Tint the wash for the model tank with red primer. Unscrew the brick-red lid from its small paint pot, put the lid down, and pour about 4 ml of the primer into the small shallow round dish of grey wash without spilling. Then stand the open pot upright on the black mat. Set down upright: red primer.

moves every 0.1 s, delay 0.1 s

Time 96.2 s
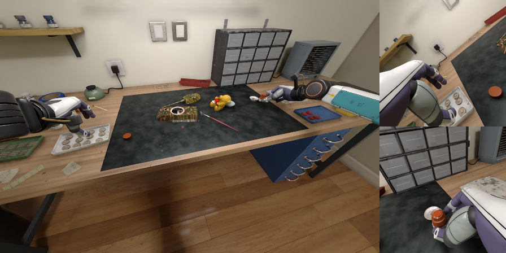C541 R597579400436569534548501588007t515530623i515571623m507533570r492529564l483531557e621541281 L419562328491594533525534409050t515485622i524420623m506420623r492469578l481468570e370513232

R509501511501502500500t502520493i503481496
R506501507t501514496i502487498
Rt501512496i502489498
R501499500
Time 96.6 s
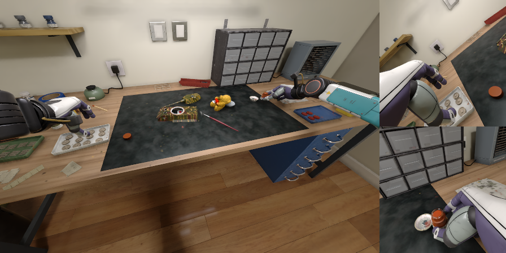C541 R600580404437569536550500587007t515530623i515571623m507533570r492529564l483531557e619542284 L419562328491594533525534409050t515485622i524420623m506420623r492469578l481468570e370513232

hold
hold
hold
hold
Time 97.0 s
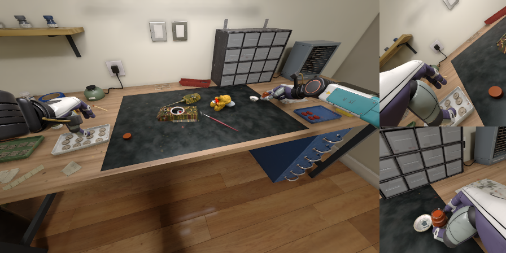C541 R600580404437569536550500587007t515530623i515571623m507533570r492529564l483531557e619542284 L419562328491594533525534409050t515485622i524420623m506420623r492469578l481468570e370513232

hold
hold
hold
hold
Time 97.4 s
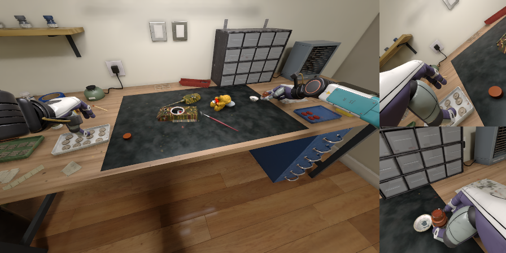C541 R600580404437569536550500587007t515530623i515571623m507533570r492529564l483531557e619542284 L419562328491594533525534409050t515485622i524420623m506420623r492469578l481468570e370513232

R499502501500500501500
R497505502
R496504503495500492500
R495500504489500481500
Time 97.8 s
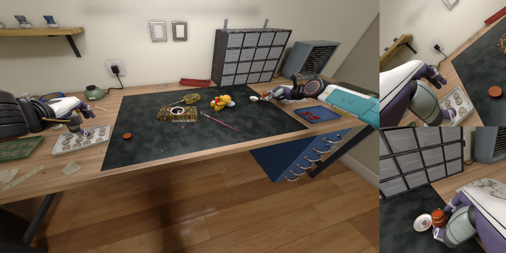C541 R600581405438570535550500587007t515530623i515571623m507533570r492529564l483531557e618542285 L419562328491594533525534409050t515485622i524420623m506420623r492469578l481468570e370513232

R491495505482500468500t501513496i501487498
R489494505476500458500t502516495i502484498
R489493506472500451500t502518494i502482497
R490496505471500449500t503519493i503479496
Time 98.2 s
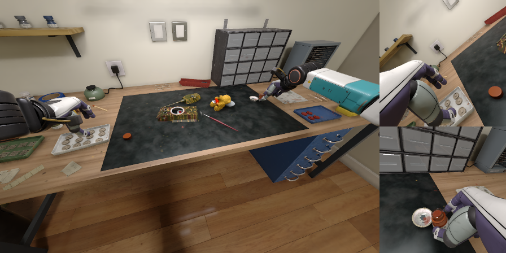C541 R598581406482598510550500587007t515531622i515571623m507533570r492529564l483531557e605536301 L419562328491594533525534409050t515485622i524420623m506420623r492469578l481468570e370513232

R492496503478500461500t503521492i503477495
R496498501489501480500t502523491
R503500498505500508500t502521492i503479495
R507502496519499534500t501515495i501486497
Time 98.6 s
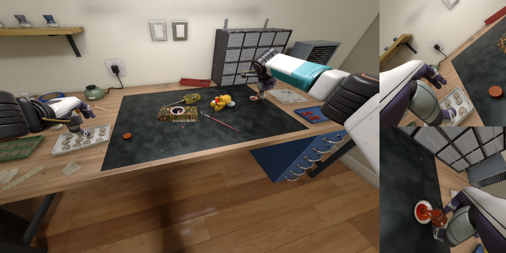C541 R597580407525596486550500587006t515531623i515571623m507533570r492529564l483531557e594533309 L419563328491594533525534409050t515485622i524420623m506420623r492469578l481468570e370513232

R512502493527500548500t501516495i501485498
R513502492530500552500t502518494i502482497
R511502493527500546500t502520493i503480496 L499500500
R510501494522500537500t502521492i503478495
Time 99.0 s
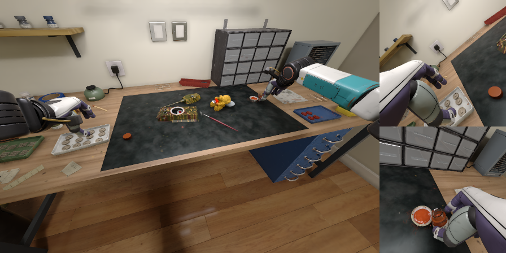C541 R599582406460589523550500587006t515531623i515571623m507533570r492529564l483531557e616540289 L419562328491594533525534409050t515485622i524420623m506420623r492469578l481468570e370513232

R507500496515501525500t502522491i503477495
R506499498507501512500
Rt502517494i502484497
Rt501511496i500489498
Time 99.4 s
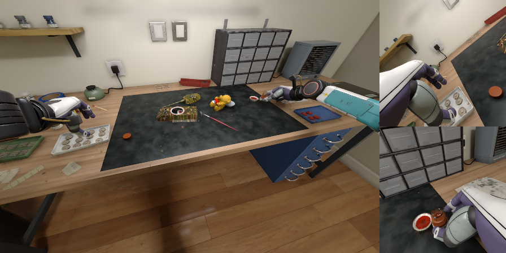C541 R600581405436568537550500587006t515531622i516571623m507533570r492529564l483531557e619544284 L419562328491594533525534409050t515485622i524420623m506420623r492469578l481468570e370513232

hold
hold
Ri502488499
hold
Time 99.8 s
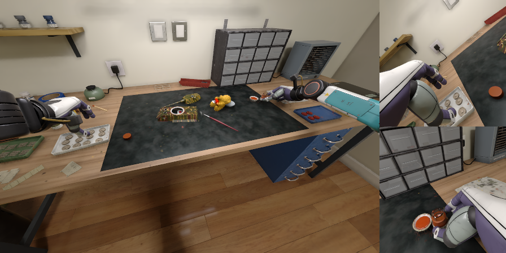C541 R600581405436568537550500587007t515530622i514572623m507533570r492529564l483531557e619544284 L419563328491594533525534409050t515485622i524420623m506420623r492469578l481468570e370513232

hold
hold
hold
hold
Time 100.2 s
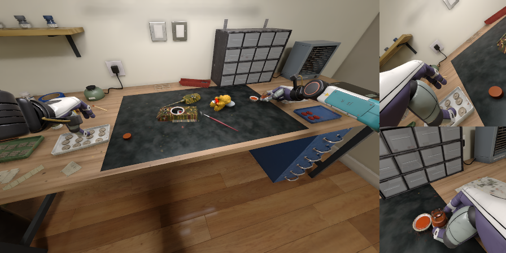C541 R600581405436568537550500587007t515530622i515571623m507533570r492529564l483531557e619544284 L419563328491594533525534409050t515485622i524420623m506420623r492469578l481468570e370513232

hold
hold
hold
hold
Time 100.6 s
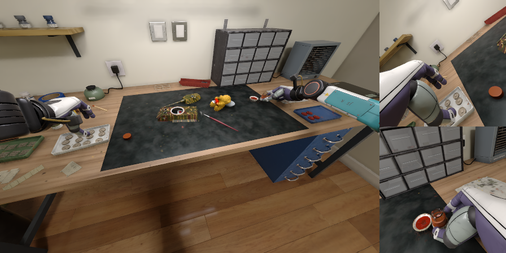C541 R600581405436568537550500587007t515530622i515571623m507533570r492529564l483531557e619544284 L419563328491594533525534409050t515485622i524420623m506420623r492469578l481468570e370513232

hold
hold
hold
hold
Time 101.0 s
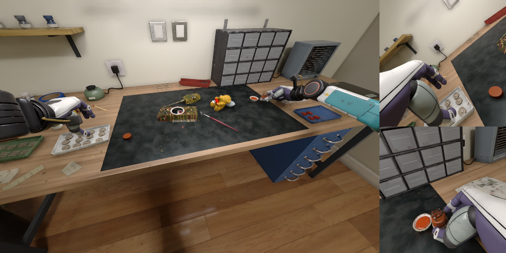C541 R600581405436568537550500587007t515530622i515571623m507533570r492529564l483531557e619544284 L419563328491594533525534409050t515485622i524420623m506420623r492469578l481468570e370513232

R503501497
R506502495
R507503495t502513497i501490499
R506505496
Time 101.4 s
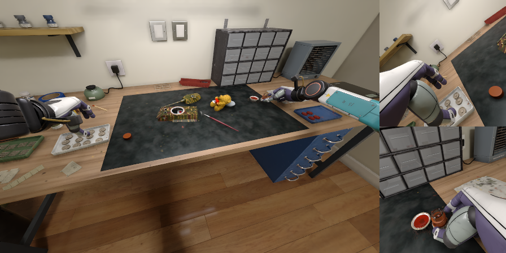C541 R602582404436568537550500587007t515530622i515571623m507533570r492529564l483531557e619544283 L419563328491594533525534409050t515485622i524420623m506420623r492469578l481468570e370513232

R504506498 L500500501
R502504499 L501499500
hold
hold
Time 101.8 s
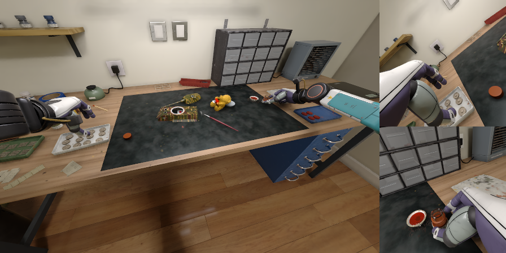C541 R603584403436567537550500587007t516530623i515571623m507533570r492529564l483531557e620544283 L419562328491594533525534409050t515485622i524420623m506420623r492469578l481468570e370513233

R500500500
hold
Rt501510497i501492499l501500500
Rt500503499i500497500r500500499l501500500
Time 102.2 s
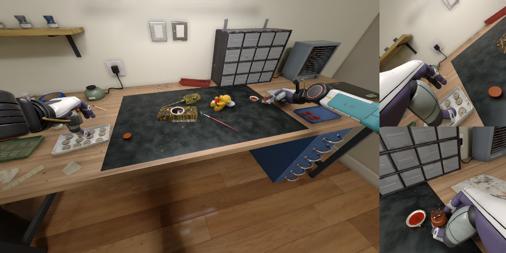C541 R603584403436567537550500587007t516530623i515571623m507533570r492529564l483531557e620544283 L419562328491594533525534409050t515485622i524420623m506420623r492469578l481468570e370513233

Rt500499500i500501500r500500501l500500501
Rr500500501l500500501
Ri500501500r499500500l500500501
Rt500499500i500501500r500500499l501500500
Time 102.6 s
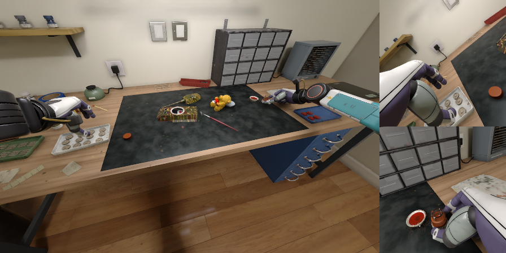C541 R603584403436567537550500587010t516528623i515572623m507533570r493529565l483531558e620544283 L419562328491594533525534409050t515485622i524420623m506420623r492469578l481468570e370513233

Rt500497500i500503500
Rt499491499i500506499m500500504r500500503l500500502
Rt499490499i500507500m500501507r499501507l500499505
Rt500490499i500508499m499502512r499501505l500501509
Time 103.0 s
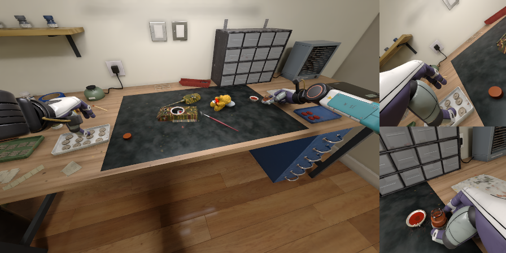C541 R603584403436568537550500587017t516522623i515577623m507533572r493529566l482530558e620544283 L419562328491594533525534409050t515485622i524420623m506420623r492469578l481468570e370513233

Rt500492500i500506500m499502507r499500503l500501505
Rt500495500i500503500m499502506r500501503l500501503
Ri499500500m500501503r500501503l500501502
Ri500499500m500501503r500501503l500501502
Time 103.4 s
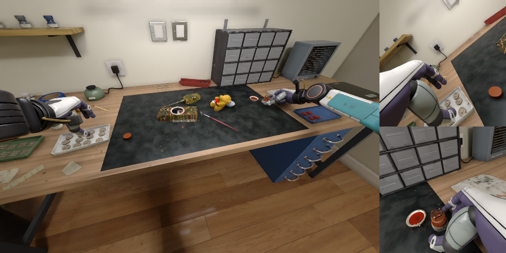C541 R603584403436568537550500587031t515514622i515583623m506535581r492530572l482531564e620544283 L419562328491594533525534409050t515485622i524420623m506420623r492469578l481468570e370513233

Ri500499500m500501503r499501503l500501502
Rm500501503r499501503l500501502
Rl500501502
Rm500501502r500500502l500501502
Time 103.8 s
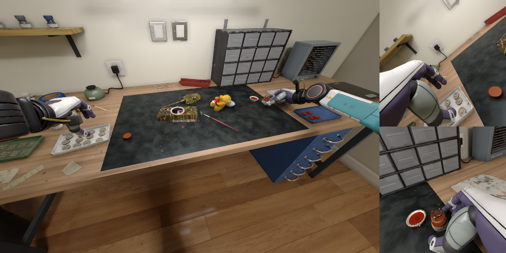C541 R603584403436568537550500587032t515513622i515582623m506536585r491531576l482532567e620544283 L419562328491594533525534409050t515485622i524420623m506420623r492469578l481468570e370513233

hold
Rl501500503
R500498499
R503495497l500500501
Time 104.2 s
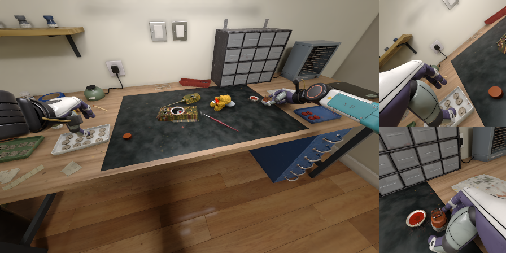C541 R603584403436567537550500587032t515513622i515582623m506537587r491531578l482533570e620544283 L419562328491594533525534409050t515485622i524420623m506420623r492469578l481468570e370513232

R507491495500500499500l500500501
R513485493
R516478491499500498500
R517470490496500494500
